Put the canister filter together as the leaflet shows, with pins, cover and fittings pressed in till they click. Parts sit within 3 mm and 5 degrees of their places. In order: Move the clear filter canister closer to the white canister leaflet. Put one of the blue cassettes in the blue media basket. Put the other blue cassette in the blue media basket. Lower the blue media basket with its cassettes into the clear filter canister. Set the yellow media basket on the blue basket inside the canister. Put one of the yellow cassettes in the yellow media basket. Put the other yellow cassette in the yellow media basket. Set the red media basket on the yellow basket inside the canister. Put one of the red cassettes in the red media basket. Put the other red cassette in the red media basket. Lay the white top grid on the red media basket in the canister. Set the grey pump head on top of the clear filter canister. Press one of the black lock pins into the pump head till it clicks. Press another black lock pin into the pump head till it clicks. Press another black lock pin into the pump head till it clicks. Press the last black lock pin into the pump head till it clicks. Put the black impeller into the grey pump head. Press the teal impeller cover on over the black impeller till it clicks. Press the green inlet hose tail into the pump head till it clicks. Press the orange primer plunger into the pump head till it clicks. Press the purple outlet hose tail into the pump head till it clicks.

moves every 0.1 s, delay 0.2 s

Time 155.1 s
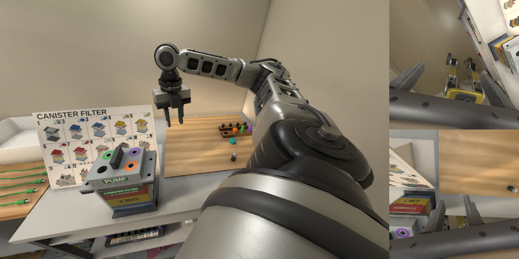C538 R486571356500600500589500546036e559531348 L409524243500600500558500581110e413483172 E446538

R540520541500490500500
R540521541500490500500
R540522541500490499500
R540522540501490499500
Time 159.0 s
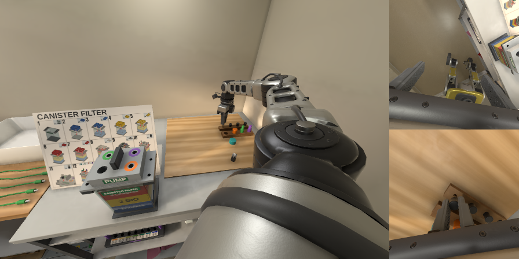C538 R541607413500600500557500582017e563535346 L409524243500600500558500581110e413483172 E446538

R459473472500493499500
R456476468500492500500
R455478466499492500500
R455479465499491500500
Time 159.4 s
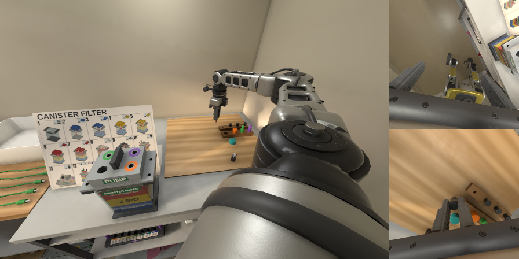C538 R525595401500600501549499587017e568533344 L409524243500600500558500581110e413483172 E446538

R455479464499491501500
R457479464499492501500
R457478463499492500500
R457477463499491500500
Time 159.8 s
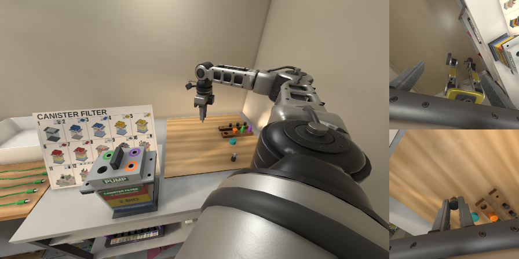C538 R506585386500600500538500593017e565533345 L409524243500600500558500581110e413483172 E446538

R458478463500491500500e477493510 Le500500500
R458478463500492500500
R458477463499492500500
R458479463499492500500
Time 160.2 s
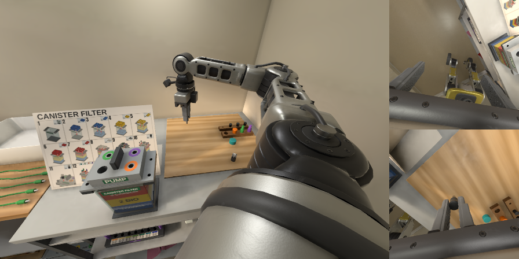C538 R487575369500600501525499597017e555530350 L409524243500600500558500581110e413483172 E446538

R458480463500492500500
R458480462500491501500e460487505
R458480461499491501500e458488503
R458482461499492500500e453488500
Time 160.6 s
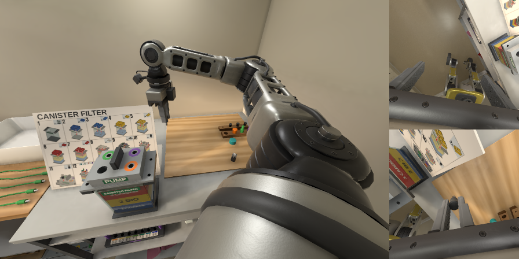C538 R468565352500600500512500599017e538526353 L409524243500600500558500581110e413483172 E446538

R457485461500492500500
R457487461500492500500
R457491460500492501500
R457496460500492501500
